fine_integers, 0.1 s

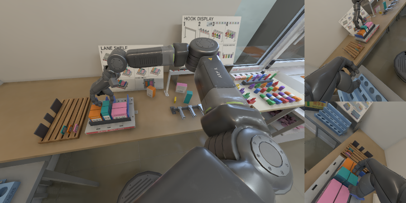R 482 -65 134, -1 -1 -100, 41 91 -1, 39, tips 15 20 124, 24 74 125, 6 74 126, -10 41 63, -21 39 57. L 305 400 207, 0 -1 -100, -70 71 0, 16, tips 14 -31 124, 24 -62 125, 6 -62 125, -10 -40 66, -22 -39 60. Base. Head -36 45. Camera 86 -46 510, 53 -42 -74, -58 -81 4
48172,-6478,13446,-6505,-30634,156,3863,1484,1996,12442,2373,7359,12539,631,7360,12554,-1015,4052,6339,-2132,3926,5714,30503,39994,20659,11894,-29036,75,1578,1450,-3149,12382,2391,-6235,12502,602,-6220,12496,-966,-4000,6574,-2152,-3881,5960,0,0,0,-6244,7811

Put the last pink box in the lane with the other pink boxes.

47898,-7543,16849,-6749,-30809,199,5496,1483,939,12442,2373,8418,12539,631,8423,12555,-1015,4053,6531,-2141,3935,5903,30522,40023,20678,11893,-29027,86,1611,1454,-3155,12382,2394,-6237,12500,604,-6207,12463,-974,-3997,6504,-2135,-3883,5968,11,6,4,-6236,7805
